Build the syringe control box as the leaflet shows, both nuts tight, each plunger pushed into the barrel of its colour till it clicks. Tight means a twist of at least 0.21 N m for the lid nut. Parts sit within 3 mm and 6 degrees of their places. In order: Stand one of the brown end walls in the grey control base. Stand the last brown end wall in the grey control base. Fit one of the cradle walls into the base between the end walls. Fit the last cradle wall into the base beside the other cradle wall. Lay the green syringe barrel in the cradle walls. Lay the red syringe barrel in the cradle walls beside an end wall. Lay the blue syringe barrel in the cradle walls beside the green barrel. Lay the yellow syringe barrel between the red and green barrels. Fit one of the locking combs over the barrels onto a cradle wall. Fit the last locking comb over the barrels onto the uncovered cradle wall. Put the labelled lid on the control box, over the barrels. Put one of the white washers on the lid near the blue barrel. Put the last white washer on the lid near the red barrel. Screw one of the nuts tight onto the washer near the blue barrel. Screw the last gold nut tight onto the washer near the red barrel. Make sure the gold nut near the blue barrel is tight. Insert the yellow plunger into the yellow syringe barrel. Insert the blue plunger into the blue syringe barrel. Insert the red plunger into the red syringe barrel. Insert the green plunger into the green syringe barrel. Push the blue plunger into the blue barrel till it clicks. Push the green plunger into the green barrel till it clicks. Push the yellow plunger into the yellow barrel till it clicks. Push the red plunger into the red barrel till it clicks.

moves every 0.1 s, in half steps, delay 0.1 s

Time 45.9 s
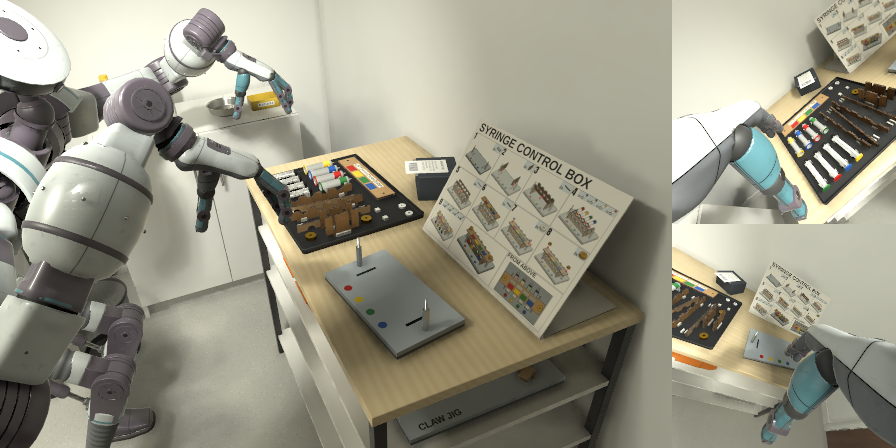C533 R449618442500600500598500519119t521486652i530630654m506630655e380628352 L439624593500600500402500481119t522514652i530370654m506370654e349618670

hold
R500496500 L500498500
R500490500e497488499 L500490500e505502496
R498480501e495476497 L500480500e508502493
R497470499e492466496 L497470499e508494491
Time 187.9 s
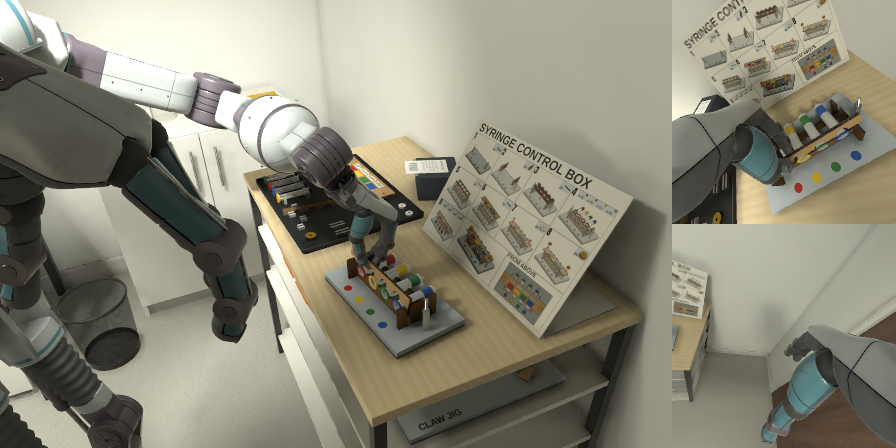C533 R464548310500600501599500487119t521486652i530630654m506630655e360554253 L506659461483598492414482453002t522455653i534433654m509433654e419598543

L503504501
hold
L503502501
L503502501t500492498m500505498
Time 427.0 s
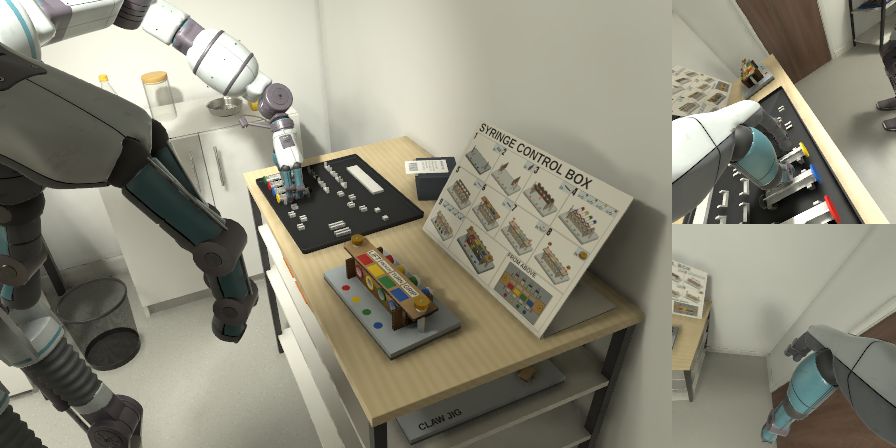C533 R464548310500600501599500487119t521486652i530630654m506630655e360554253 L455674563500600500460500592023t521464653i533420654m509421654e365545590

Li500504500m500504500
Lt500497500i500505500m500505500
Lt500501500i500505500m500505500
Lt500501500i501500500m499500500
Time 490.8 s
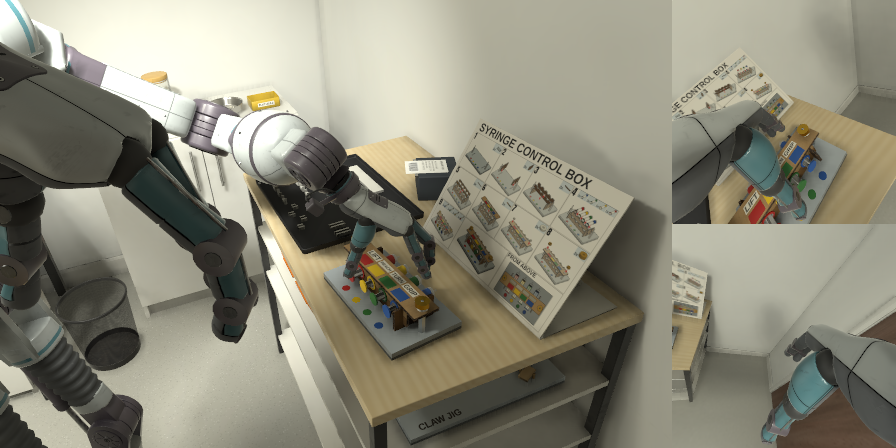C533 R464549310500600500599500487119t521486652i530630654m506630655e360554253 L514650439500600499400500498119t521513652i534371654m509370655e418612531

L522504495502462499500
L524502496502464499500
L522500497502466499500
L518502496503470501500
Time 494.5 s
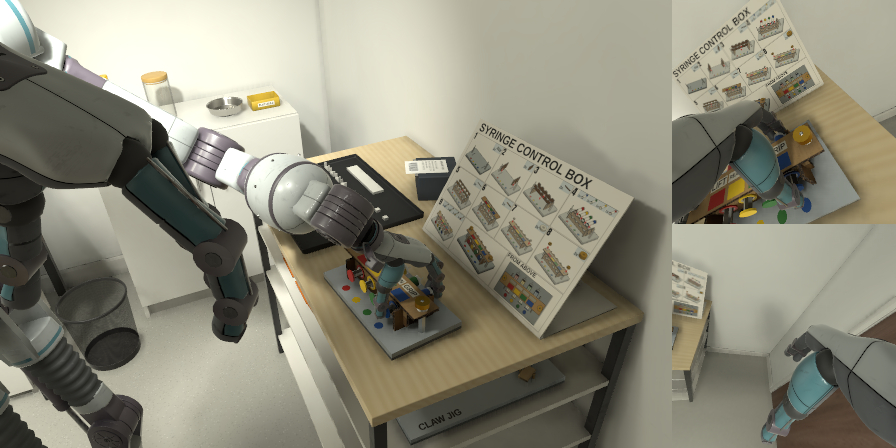C533 R464548310500600501599500487119t521486652i530630654m506630655e360554253 L522668439500600502412501452102t521502654i534379654m509380655e421621511

Lt502467500i498519502m500516500
Li497520502
Li496522502m502506500
Li496523502m502502500
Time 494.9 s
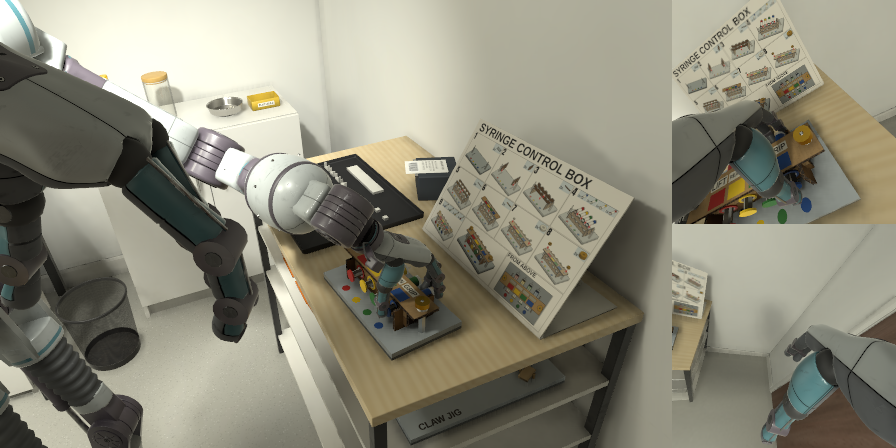C533 R464548310500600501599500487119t521486652i530630654m506630655e360554253 L522668439500600502412501452093t520498654i536379654m507391655e421621511

Lt504469499m502501500
L503500501
hold
hold
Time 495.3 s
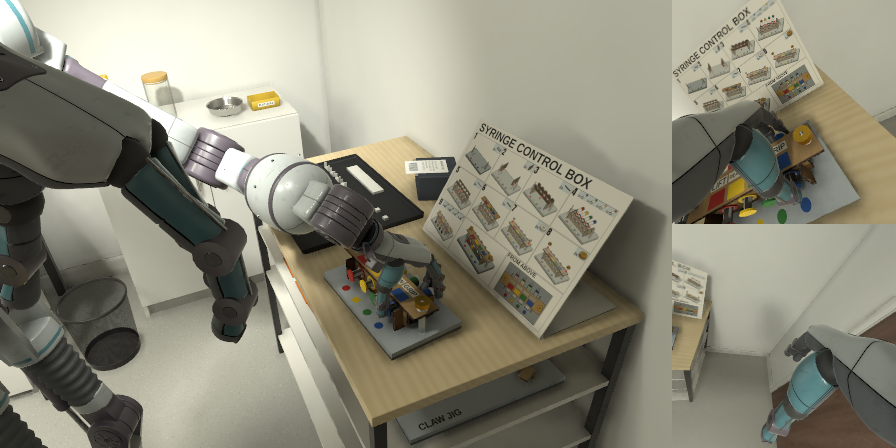C533 R464548310500600501599500487119t521486652i530630654m506630655e360554253 L522668439500600502412501452092t520498654i535378654m508392655e421621511

Lt505471500m501499500
hold
hold
L504500501
hold
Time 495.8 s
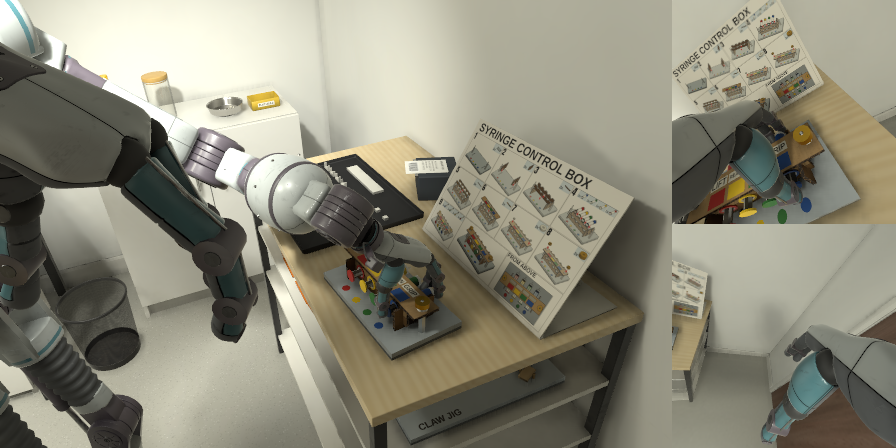C533 R464548310500600501599500487119t521486652i530630654m506630655e360554253 L523668439500600502412501452092t521498654i535378654m508392655e421621511

hold
L505498503
hold
hold
hold
Li496523502m502499500
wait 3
Lt502482501i497514502m501500500
Lt500497500i500502500m501500500
L503500501t500501500i500499500m500499500
hold
Lt500500501i499499500m500498500
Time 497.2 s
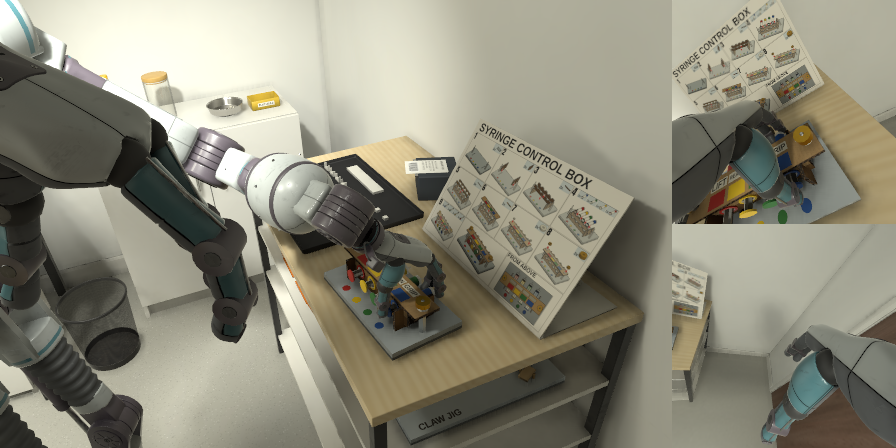C533 R464548310500600501599500487119t521486652i530630654m506630655e360554253 L523668439500600502412501452096t521501654i535377654m508392655e421621511

Li499499500m500497500
Lt500502501i499499501m501493500
Lt501508499i499497501m501485500
Lt501512497i498496500m502476499
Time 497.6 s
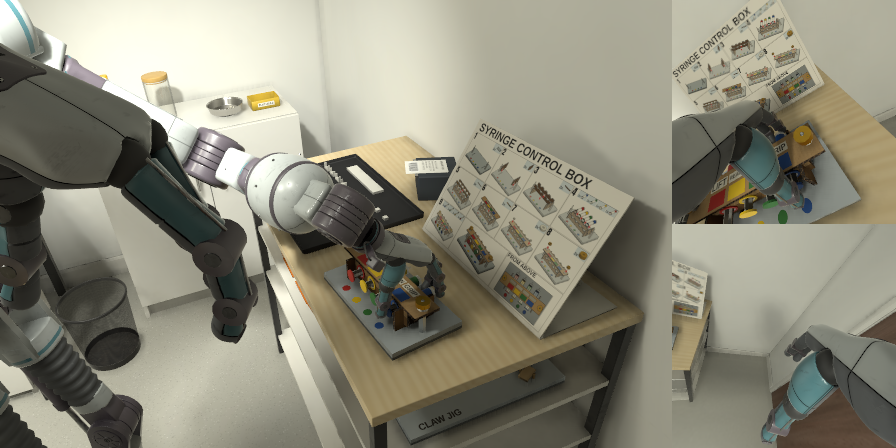C533 R464548310500600501599500487119t521486652i530630654m506630655e360554253 L523668439500600502412501452101t521504654i535376655m507389655e421621511

Lt501510497i498494498m503474498
Lt500505498i498495498m502485498
Lt500501500i500498499m501500500
Lm500507501
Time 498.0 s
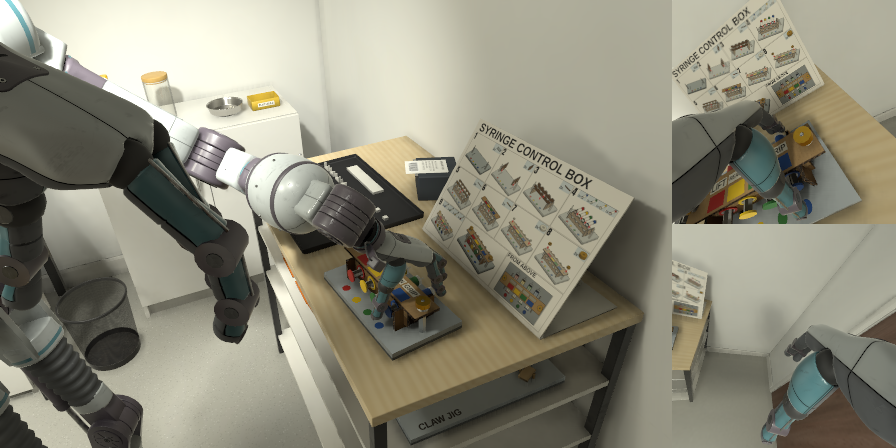C533 R464549310500600501599500487119t521486652i530630654m506630655e360554253 L523668439500600502412501452119t522514652i533373655m510362653e421621511

hold
hold
hold
hold
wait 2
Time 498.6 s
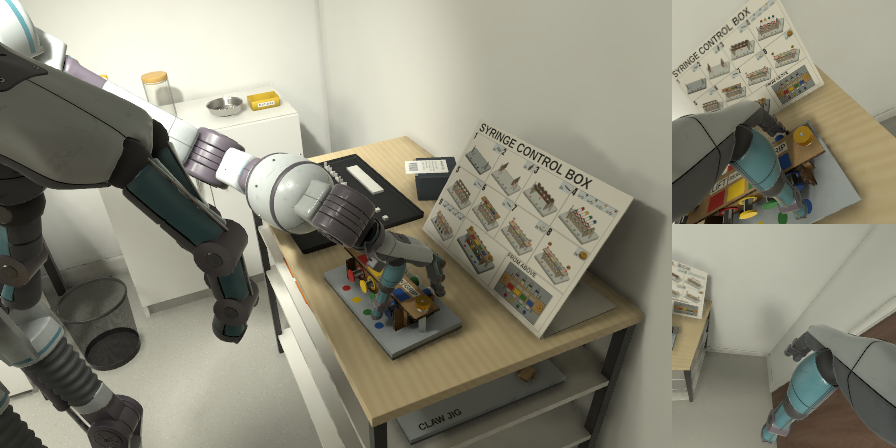C533 R464548310500600501599500487119t521486652i530630654m506630655e360554253 L523668439500600502412501452119t522514652i533374655m510369654e421621511

hold
L500494500
L500482500
L499470503
L493464511
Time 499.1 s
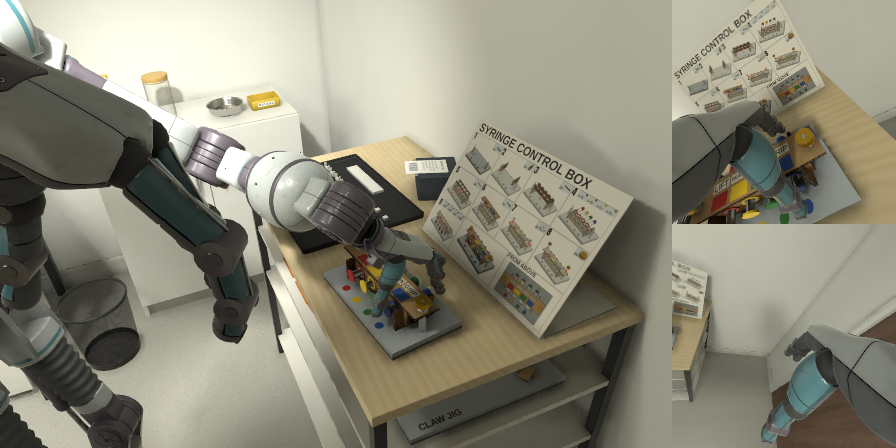C533 R464548310500600501599500487119t521486652i530630654m506630655e360554253 L523666439500600501412501453119t522514652i533375655m510369654e422620511

L485470526
L476484542498500501500e482492548
L473504545
L480520534
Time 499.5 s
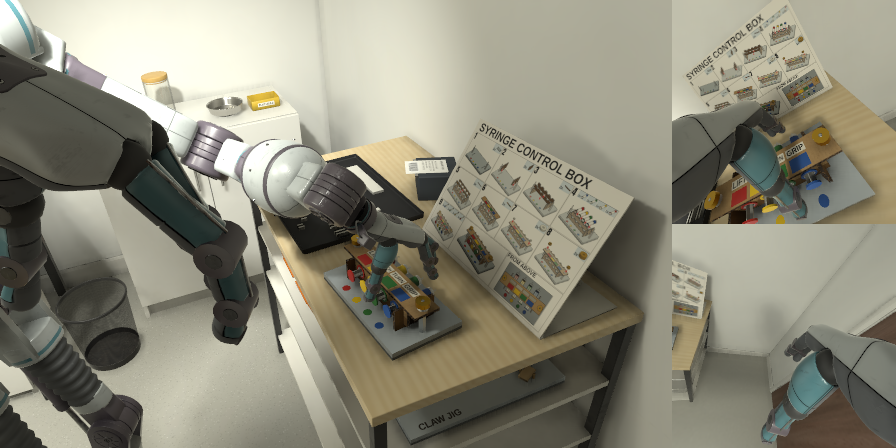C533 R464549310500600501599500487119t521486652i530630654m506630655e360554253 L519661445500600501412501452119t522514652i533375655m510369654e420619517

L490530516
L499532503
L501526497
hold
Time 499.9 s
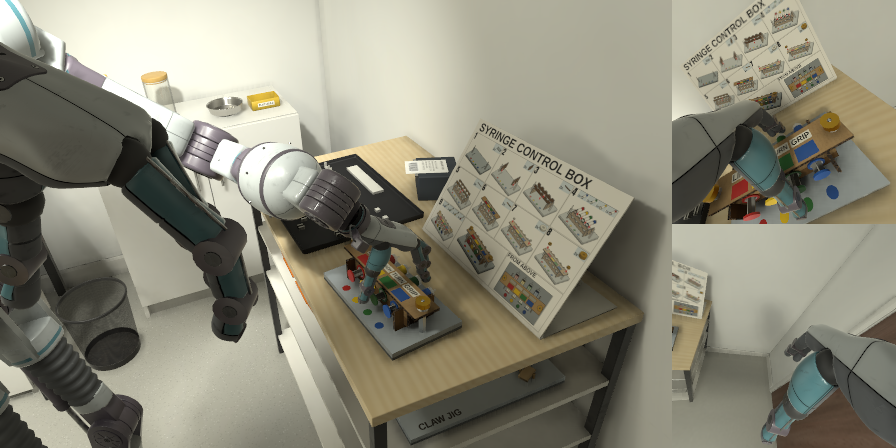C533 R464548310500600501599500487119t521486652i530630654m506630655e360554253 L517667448500600501412500452119t522514652i533375655m510369654e416620521

L498504501
hold
hold
hold
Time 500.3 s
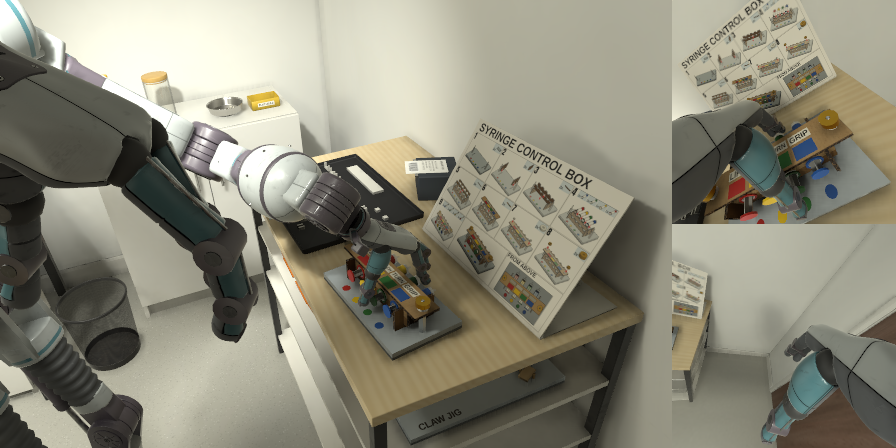C533 R464548310500600500599500487119t521486652i530630654m506630655e360554253 L517668448500600501412500452119t522514652i533375655m510369654e416621521

Lt500493501i500500499m499503500
L502500499t500489501i500504499m499507500
Lt500488501i501506499m500510500
Lt500494500i501507499m500511500
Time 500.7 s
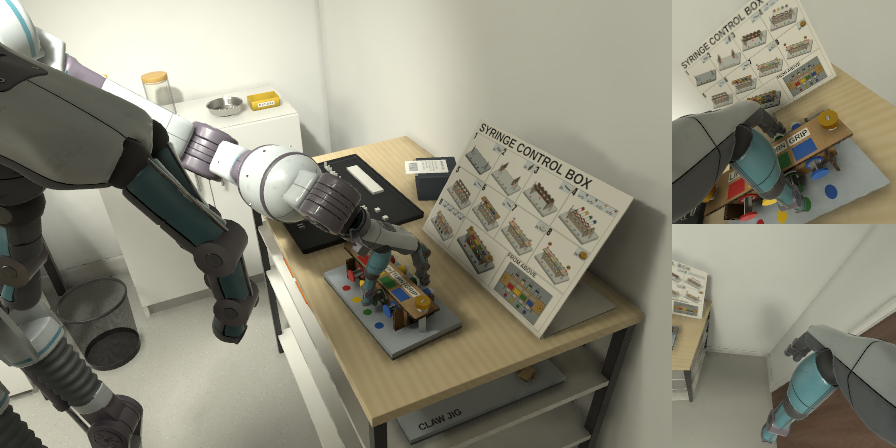C533 R464548310500600501599500487119t521486652i530630654m506630655e360554253 L517668448500600501412500452109t522505653i533378656m509374654e416621521

Lt500501500i500495499m500511500
Lt500493501i499503501m500501500
Lt500479502i499508502m500504501
Lt500466501i499516502m500509500
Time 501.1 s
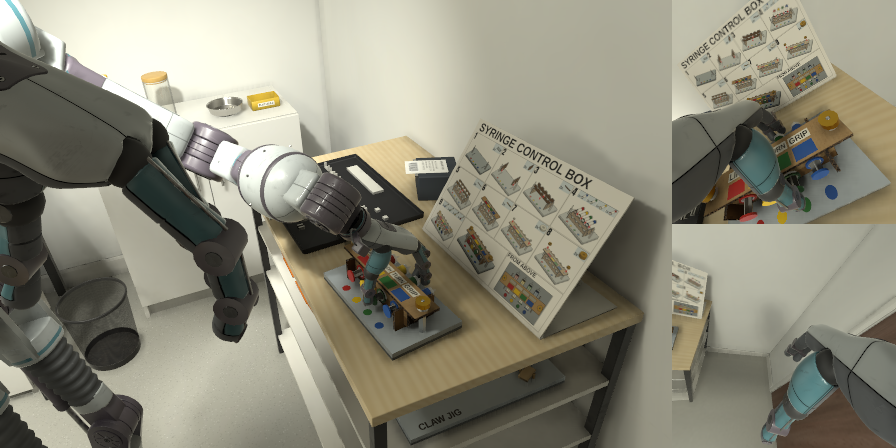C533 R464548310500600501599500487119t521486652i530630654m506630655e360554253 L518668448500600501412500452104t522504653i533379655m509380654e416621521

Lt501464500i499517502m500516500
Li499518502m500517500
Li499519501m500518499
Lt502467499
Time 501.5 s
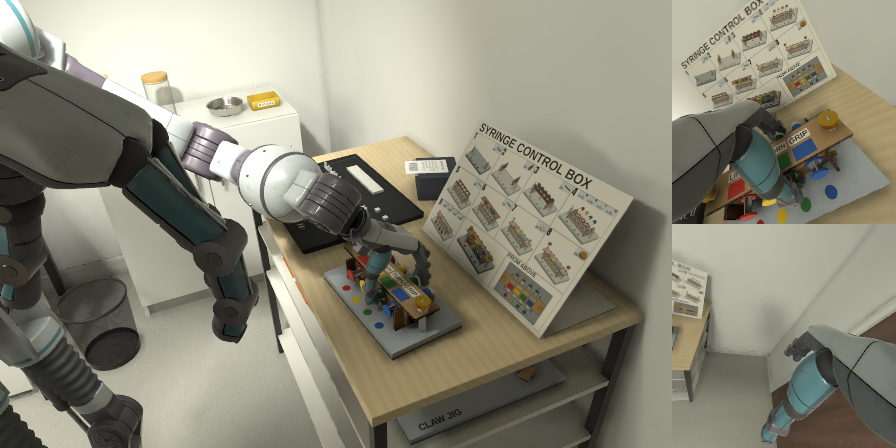C533 R464548310500600501599500487119t521486652i530630654m506630655e360554253 L518668448500600501412500452099t521499654i534379655m509380655e416621521

Lm500517499
hold
Li498517502m500516500
Lt502466499
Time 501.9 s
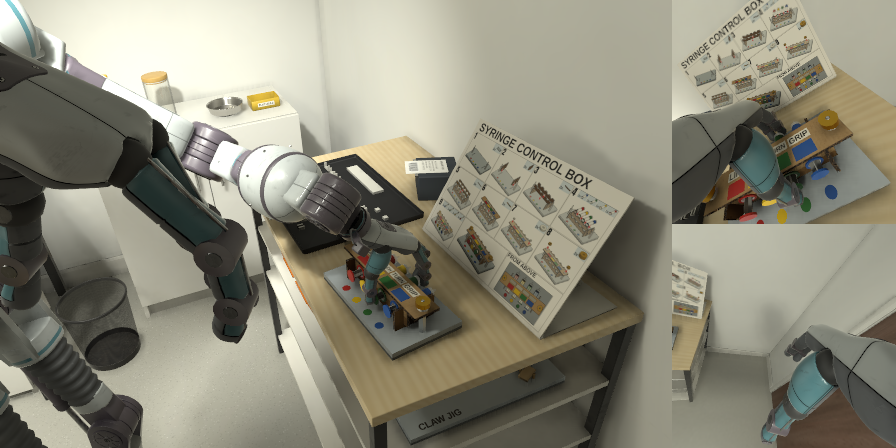C533 R464548310500600501599500487119t521486652i530630654m506630655e360554253 L517668448500600501412500452099t521500654i534381655m509380654e416621521

hold
Lt502467499
hold
hold
